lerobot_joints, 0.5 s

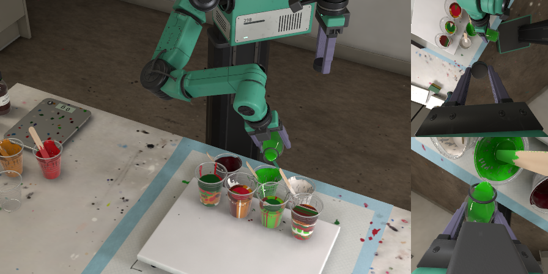R joints 34 40 -33 113 82 -101 76, 416 -106 109, -17 45 -88, -43 -84 -34, 56. L joints 134 -8 -110 49 139 -101 135, 479 -40 396, 0 0 -100, -99 16 0, 39. Torso joints 703. Camera 1638 -747 1264, -72 26 -64, 33 94 2
{"right_j1.pos": 34.1, "right_j2.pos": 40.0, "right_j3.pos": -33.4, "right_j4.pos": 113.2, "right_j5.pos": 81.9, "right_j6.pos": -100.8, "right_j7.pos": 76.4, "right_grip.pos": 70, "left_j1.pos": 134.0, "left_j2.pos": -7.6, "left_j3.pos": -109.8, "left_j4.pos": 49.1, "left_j5.pos": 138.8, "left_j6.pos": -101.5, "left_j7.pos": 134.8, "left_grip.pos": 49, "t1.pos": 703.4}

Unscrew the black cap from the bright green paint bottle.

{"right_j1.pos": 37.0, "right_j2.pos": 40.6, "right_j3.pos": -34.2, "right_j4.pos": 109.1, "right_j5.pos": 88.1, "right_j6.pos": -100.9, "right_j7.pos": 76.0, "right_grip.pos": 57, "left_j1.pos": 134.0, "left_j2.pos": -7.5, "left_j3.pos": -109.8, "left_j4.pos": 49.4, "left_j5.pos": 138.8, "left_j6.pos": -101.4, "left_j7.pos": 134.9, "left_grip.pos": 37, "t1.pos": 704.0}
